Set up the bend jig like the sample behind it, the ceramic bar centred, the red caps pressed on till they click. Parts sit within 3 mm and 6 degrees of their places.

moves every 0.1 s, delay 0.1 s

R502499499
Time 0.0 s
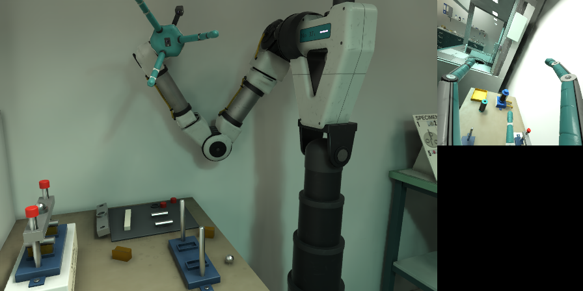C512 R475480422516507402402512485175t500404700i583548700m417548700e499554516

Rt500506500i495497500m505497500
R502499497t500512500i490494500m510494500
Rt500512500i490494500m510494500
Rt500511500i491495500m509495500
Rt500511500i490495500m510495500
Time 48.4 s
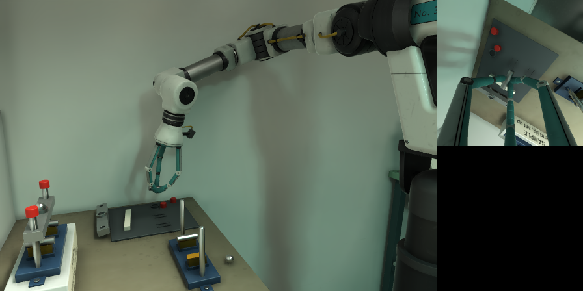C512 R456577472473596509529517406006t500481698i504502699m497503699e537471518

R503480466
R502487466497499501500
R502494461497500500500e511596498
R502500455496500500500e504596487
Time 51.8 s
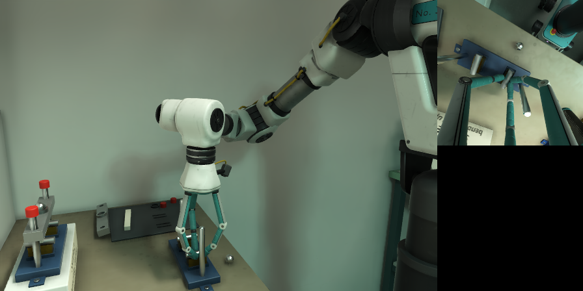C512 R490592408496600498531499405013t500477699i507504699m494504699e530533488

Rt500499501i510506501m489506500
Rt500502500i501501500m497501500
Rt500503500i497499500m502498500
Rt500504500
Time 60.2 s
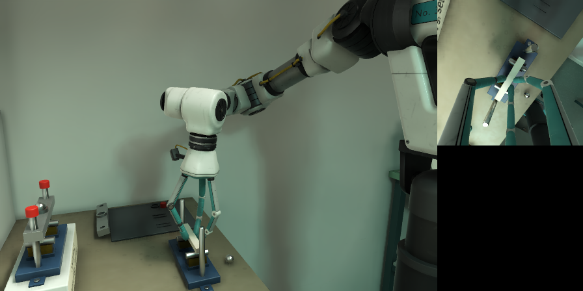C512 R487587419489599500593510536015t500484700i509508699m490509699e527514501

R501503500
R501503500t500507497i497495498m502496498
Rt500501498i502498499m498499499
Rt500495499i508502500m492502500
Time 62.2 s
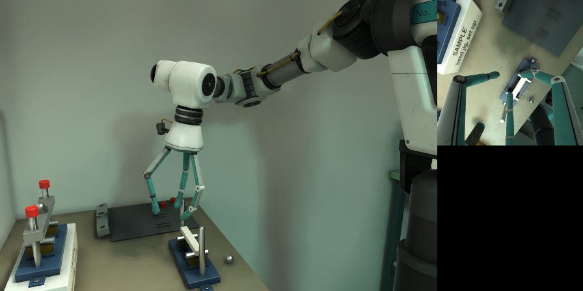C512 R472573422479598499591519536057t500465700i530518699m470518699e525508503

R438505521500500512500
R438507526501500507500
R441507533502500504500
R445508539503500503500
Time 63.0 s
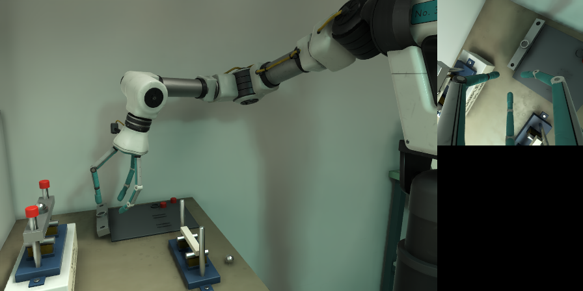C512 R433578446467594503588529537058t500465700i530518699m470518699e523506503

R463512548511502477500
R468514541511502474500
R477516531509502477500
R486517521507501484500
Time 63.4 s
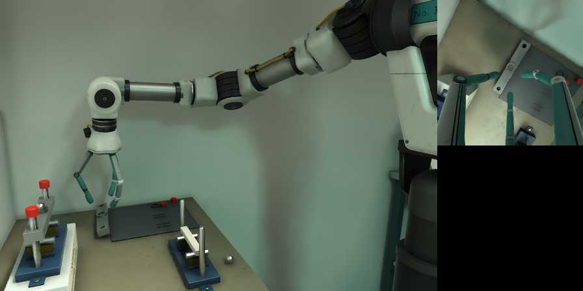C512 R421583463493599515593501537058t500465700i530518699m470518699e511508490

R494516512505500491500
R499510506
hold
hold
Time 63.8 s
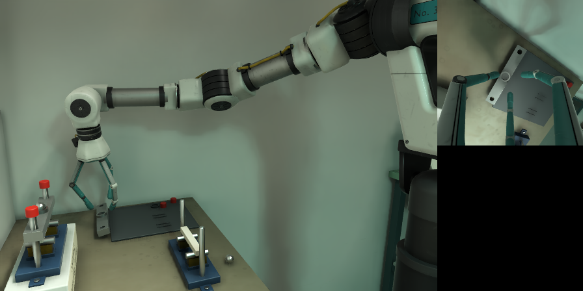C512 R419588468504598519592489537058t500465700i530518699m470518699e503507478

hold
R501507499
R501514499500501501500
R502521499
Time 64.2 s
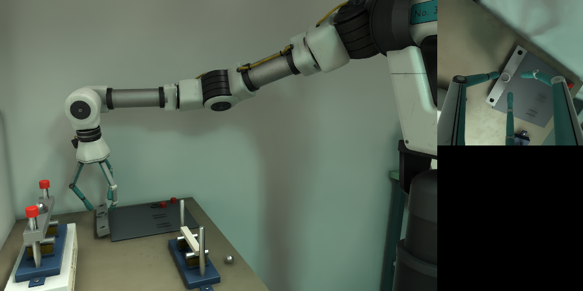C512 R418590468504598520592489536058t500465700i530518699m470518699e502508477

R502522499
R502520500500500500500
R501516499
R502509499
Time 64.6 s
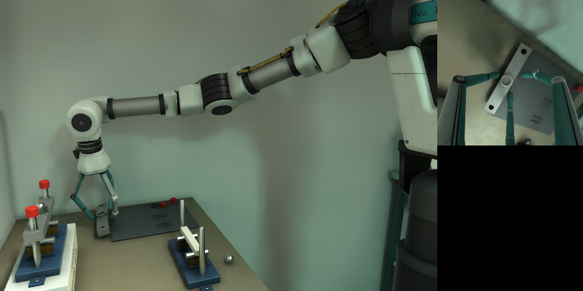C512 R418597468504598520593489536058t500465700i530518699m470518699e502510475

hold
hold
Rt500503500i498499500m502499500
R501498499t500509500i493496500m507496500
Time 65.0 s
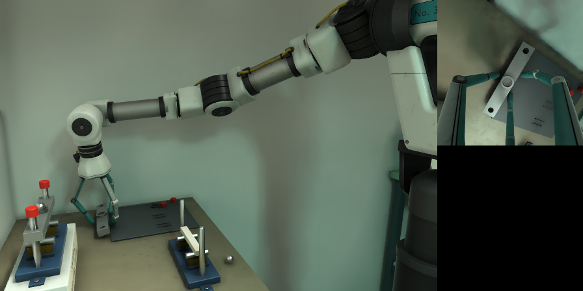C512 R419599468504598520593489536057t500465700i530518699m470518699e502511475

Rt500513500i490494500m510494500
Rt500513500i490494500m510494500
Rt500501500i501500500m510494500
Rt500508497i492494497m508493497
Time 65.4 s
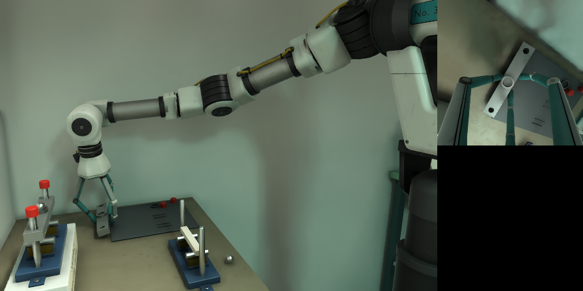C512 R418599468504598520593489536039t500475701i522515700m479514700e502511474

Rt500517494i482487493m516487493
Rt500525491i474482489m522483489
Ri481483492m519483491
Rt500525492i482484492m519483491
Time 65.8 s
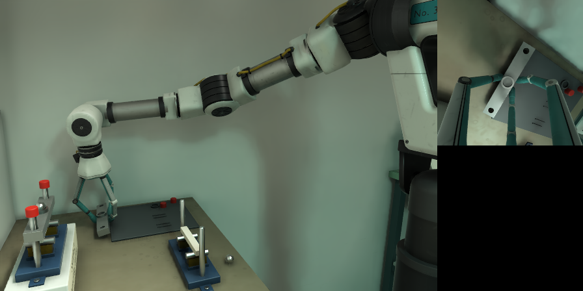C512 R418599468504598520593489536026t500476699i510513696m489513697e502511474

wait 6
R502496499
hold
hold
hold
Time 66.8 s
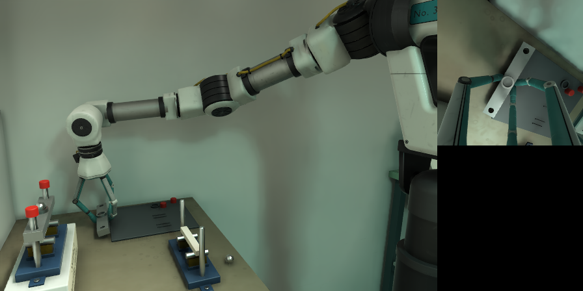C512 R419599468504598520593489536023t500476699i506513695m492513696e502511475

R504485498500500502500
R507475496499500504500
R516467491497500510500
R525465486495499515500e539499552
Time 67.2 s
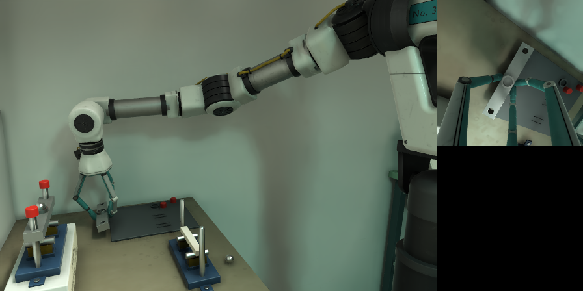C512 R419596467501598519593492536022t500476699i505513695m493513696e504511477

R535466482493498520500e549495561
R542468477491498525500e556483566
R549470471491498524500e553471561
R555470464491498517500e540467546
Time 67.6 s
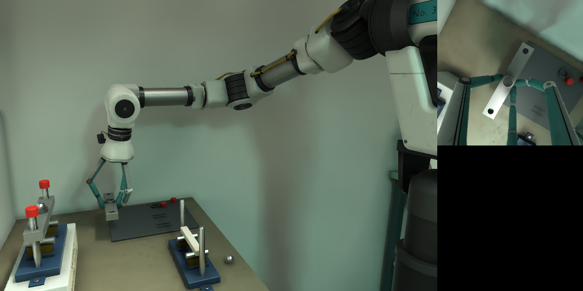C512 R428586461477597512591517537022t500476699i505513695m493513696e519509497

R556471459493498508500e526471530
R555472459495499502500e515477518
R554472460496499499500e509483511
R554472461497500498500e505485508
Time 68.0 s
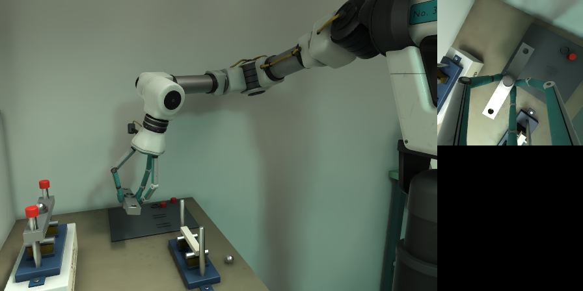C512 R448576447466594504588530537022t500476699i505513695m493513696e530498511

R554472461497500498500
R553472462497500497500
R553473461499500494500
R552473460503501488500
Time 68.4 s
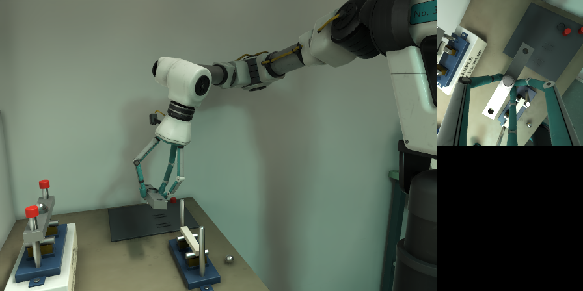C512 R464569435469595501589529537022t500476699i505513695m493513696e531495512

R550477459507501484500i491483494m513483493
R548483460510501486500e463534458
R543493465509501490500e466517463
R531505476507501495500e478504479
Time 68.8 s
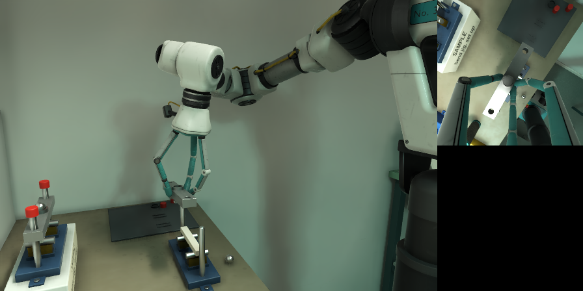C512 R481564423483598509592512537022t500476699i505513695m493513696e522506501

R517511488e491499492
R507510496
hold
hold
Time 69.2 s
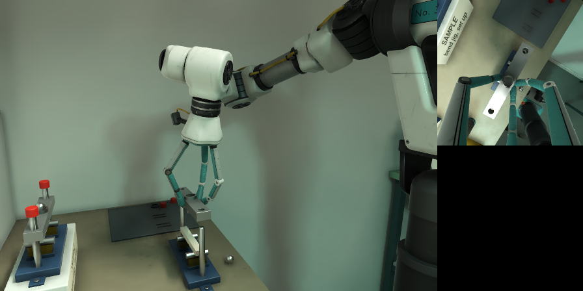C512 R487567419486598513593508536022t500476699i505513695m493513696e516508495

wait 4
R502497499
hold
Rm512482493
hold
hold
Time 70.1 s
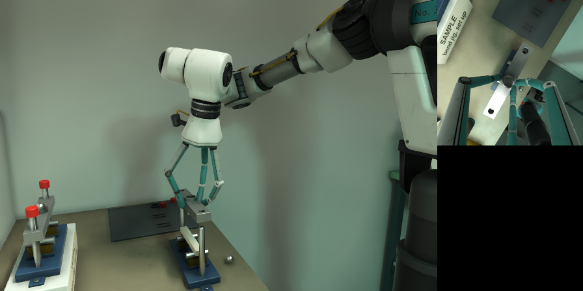C512 R487568419487598513593508536022t500476699i505513695m493513696e516508495

R502498499502500503500
R503500499504501505500
R503501498
R502501498
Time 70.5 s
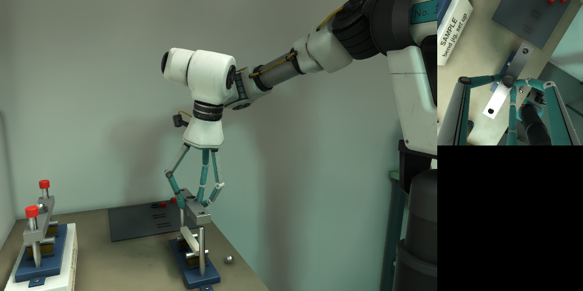C512 R487569419484597516593510536022t500476699i505513695m493513696e516509494

R501502499501500501500
R502504500
R502505499
R502504499
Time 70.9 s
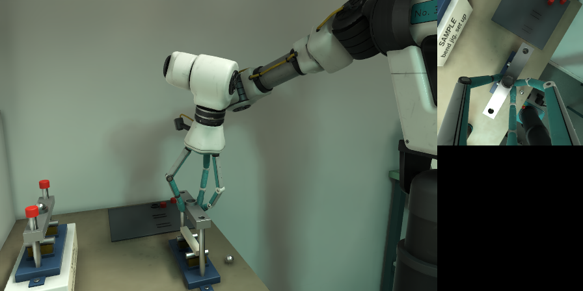C512 R487571419483597517593510536022t500476699i505513695m493513696e516510493

R502502499
hold
hold
Ri492482494m512481492
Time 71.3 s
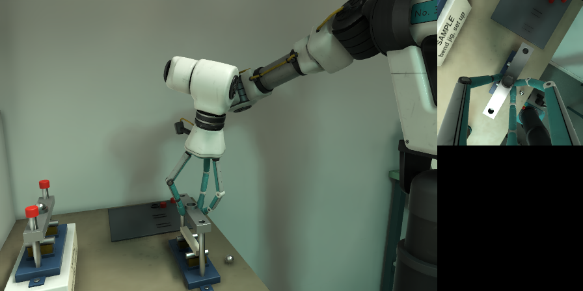C512 R487573419483597517593510536022t500476699i505513695m493513696e516511493

hold
hold
R502504499
R502511499
R502516499
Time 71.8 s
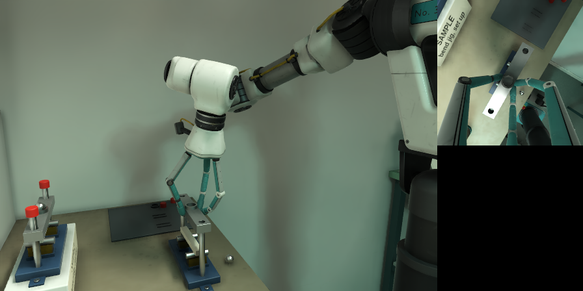C512 R487574419483597517593510536022t500476699i505513695m493513696e516511494

R502517499
R502515499
R502514499
R502512499
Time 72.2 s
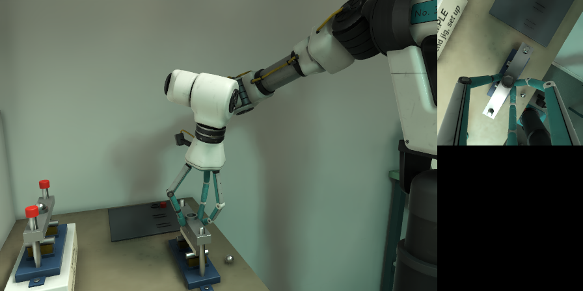C512 R487580419483597517593510536022t500476699i505513695m493513696e517513494

R502509499
R502504499
hold
hold
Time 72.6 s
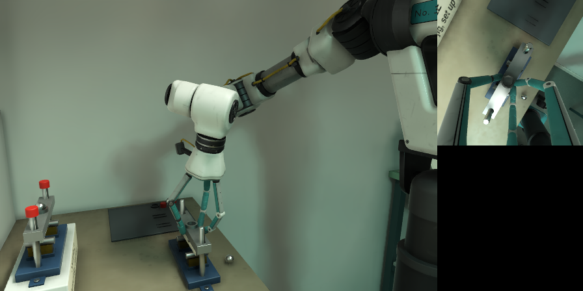C512 R487584419483597517593510536022t500476699i505513695m493513696e518514494

R501497499
hold
hold
R501499499t500516496i494491497m509489496
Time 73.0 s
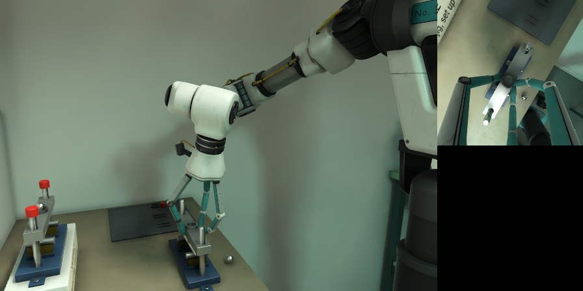C512 R487585419483597517593510536022t500476699i505513695m493513696e518514494

Rt500504499i499497499m502497499
R502499499t500499500i501500500m499500500
Rt500499500i501501500m498500500
Rt500498500i502501500m498500500
Rt500498500i502501500m497501500
Rt500493500i512503502m488503502
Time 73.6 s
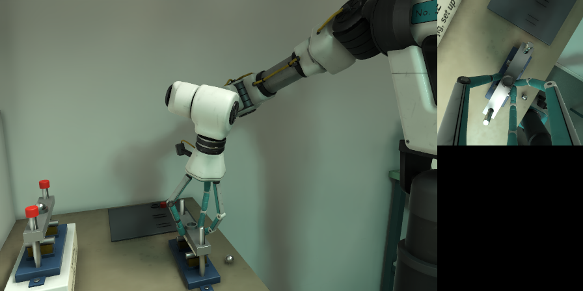C512 R487585419482597517593511536027t500473700i506515695m491514696e519514494

Rt500492500i517503503m481504502
Rt500495500i517502503m485502502
Rt500501500i511500502
Rt500502500m497499501
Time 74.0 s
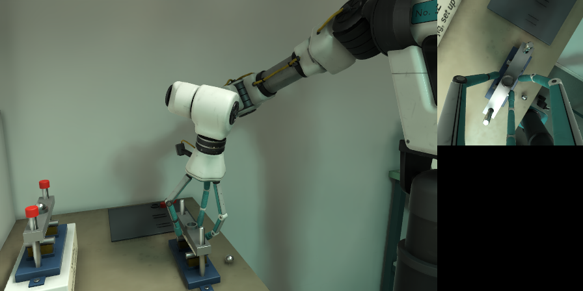C512 R487585419482597517593511536051t500465700i524517699m474517698e519514494

Ri503500501
hold
hold
R501488499
R504479499t500503500i497498500m502499500
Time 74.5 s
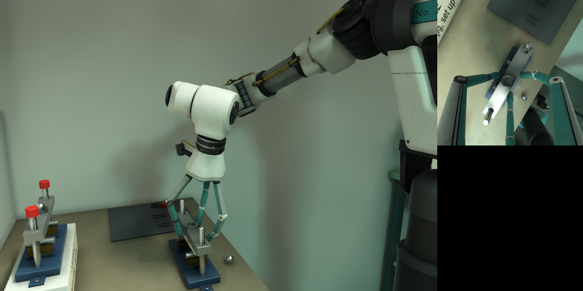C512 R487585419482597517593510536053t500467700i528517700m472517699e519514494

R520486500495499500500t500509500i493495500m507496500
R538501500490499500500t500501500i498498500m501499500
R551516502486498499500t500507498i491495497m509495498
R556523502486498499500t500521495i484491495m516491495
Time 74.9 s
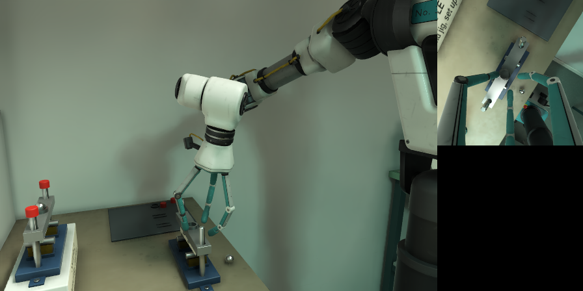C512 R493582419481598510592514536051t500460701i524513700m475514699e521511497

R549526502489498498500t500538492i475485491m526485491
R543528499493497495500t500548491i481489492
R536525497i490494495m510494496
Ri494499498m506498498
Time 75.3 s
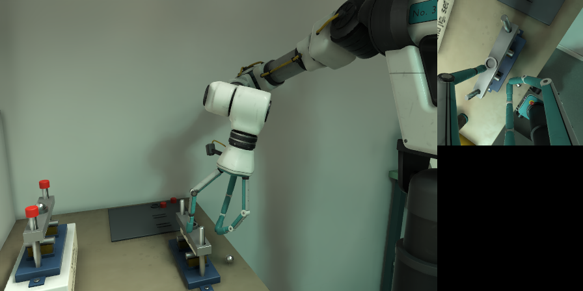C512 R501586419475597497591525533040t500430698i504500692m495501692e529504508

R523517495502496491500
hold
R521514496m505499498
Rt500571496i495499498
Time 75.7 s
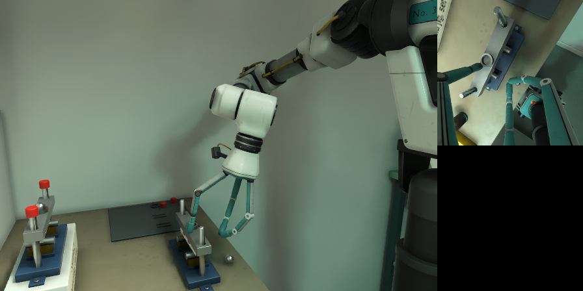C512 R503587419474596495591526531044t500424696i504500693m495500693e531503509

hold
R520513496
Rm504499498
hold
hold
hold
hold
hold
hold
Ri496500498
hold
hold
Rm504499498
hold
hold
Rm503499499
hold
hold
hold
hold
hold
hold
hold
hold
hold
hold
hold
hold
hold
hold
Ri497499498
hold
Ri497500499
hold
hold
hold
hold
hold
hold
hold
hold
hold
hold
Ri496500499
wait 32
R510505497
R501496497
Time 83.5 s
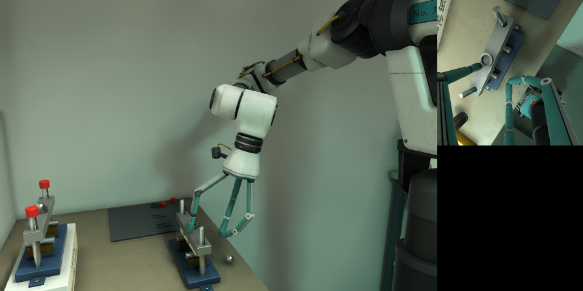C512 R503587419474596495592526531045t500423695i505499692m495500692e531503509

R497489497
R500485498
R505482500
R510479501
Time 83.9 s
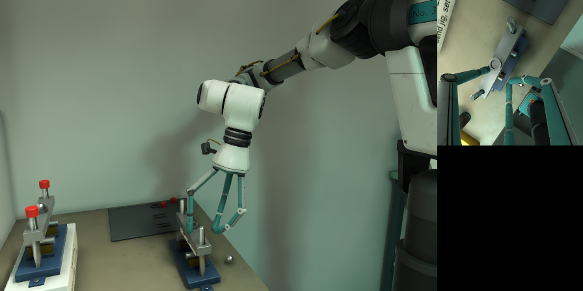C512 R498583418479598496592521534030t500446700i505499692m495500692e528503507

R513478502
R502483500t500510499i493498498m508497498
R497491499t500488506i517510507m484510507
Rt500487506i517510507
